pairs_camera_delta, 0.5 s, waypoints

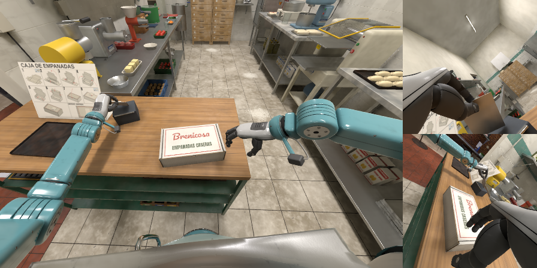R 132 49 463, -9 60 79, -86 -45 24, 60, tips 15 9 124, 21 84 125, 4 84 125. L -419 -157 659, -3 -27 96, 2 96 27, 0, tips 15 -43 123, 16 -53 125, 6 -45 63. Base. Camera 557, 0 -65 -76

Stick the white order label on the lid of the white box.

R: position x=+0 y=+0 z=+0 rotation rx=-0.4 ry=+0.6 rz=+0.5 grip=+1 thumb thumb_x=+0 thumb_y=+1 thumb_z=+0 index index_x=-1 index_y=+0 index_z=+0 middle middle_x=+0 middle_y=+0 middle_z=+1 | L: position x=+8 y=+44 z=-84 rotation rx=+0.1 ry=+0.0 rz=+0.0 thumb thumb_x=+1 thumb_y=-9 thumb_z=-3 index index_x=+2 index_y=+12 index_z=-5 middle middle_x=+0 middle_y=+0 middle_z=+0 | base forward=+0 left=+0 turn_left=+0.0
